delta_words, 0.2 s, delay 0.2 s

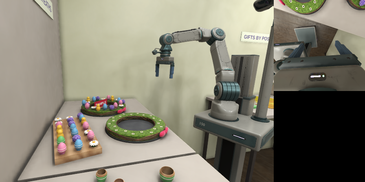R 178 93 1018, 0 100 0, -62 0 79, 110. Base. Camera 358, 1 19 98, 100 -3 0

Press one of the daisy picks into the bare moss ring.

R left 1 down 1 tipaway 0 B584493402
